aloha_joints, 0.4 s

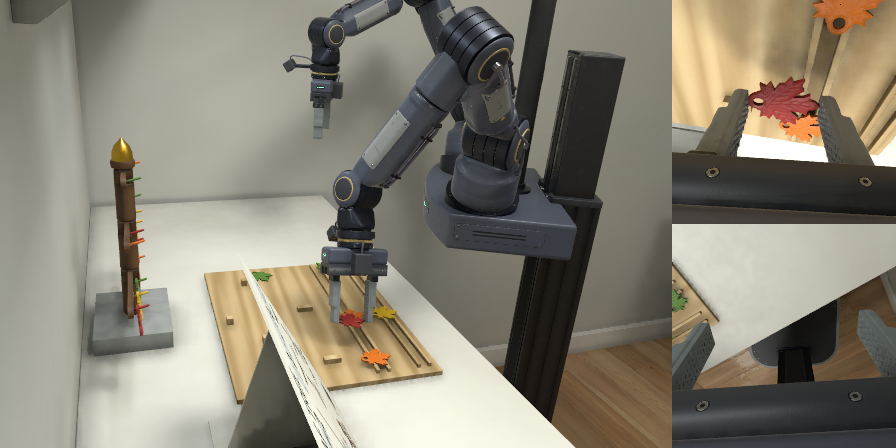R joints -30 37 4 89 -21 67 44, 446 3 286, 0 0 -100, 0 -100 0, 110. L joints 64 38 26 116 86 -45 -28, 306 504 62, -5 35 -93, -90 -42 -11, 53. Torso joints 574. Base. Camera 252 1440 591, 9 -93 -36, -99 -12 6
[1.109, 0.656, 0.462, 2.016, 1.497, -0.787, -0.481, 0.48, -0.523, 0.652, 0.074, 1.548, -0.365, 1.168, 0.769, 1.00, 0.574, 0.000, 0.000, 0.000]

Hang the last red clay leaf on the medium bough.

[1.083, 0.647, 0.520, 2.025, 1.192, -0.767, -0.131, 0.43, -0.523, 0.652, 0.073, 1.549, -0.366, 1.167, 0.770, 1.00, 0.574, 0.000, 0.000, 0.000]
